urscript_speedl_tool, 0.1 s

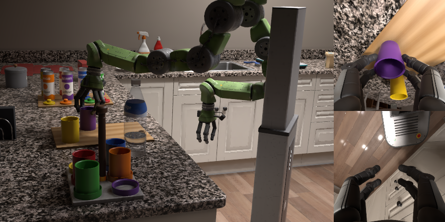R 212 662 1945, 0 100 0, -51 0 -86, 40, tips 18 -28 147, 18 28 146, -18 28 146, -18 -28 146. L -314 472 1704, -12 97 -22, 88 0 -47, 51, tips 19 34 146, 18 -33 146, -18 -34 146, -18 35 146. Base. Camera 1471, 1 26 96, 100 -3 0

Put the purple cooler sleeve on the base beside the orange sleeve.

speedl(in_tool([0.000, 0.000, 0.000, 0.00, 0.00, 0.00]), a=5) # right
rq_move(174) # right
set_thumb([0.000, 0.000, 0.000]) # right
set_index([0.000, 0.000, 0.000]) # right
set_middle([0.000, 0.000, 0.000]) # right
set_ring([0.000, 0.000, 0.000]) # right
speedl(in_tool([-0.021, 0.001, -0.073, 0.00, 0.00, 0.00]), a=5) # left
rq_move(181) # left
set_thumb([0.000, 0.000, 0.000]) # left
set_index([0.000, 0.000, 0.000]) # left
set_middle([0.000, 0.000, 0.000]) # left
set_ring([0.000, 0.000, 0.000]) # left
set_base([0.000, 0.000, 0.00])
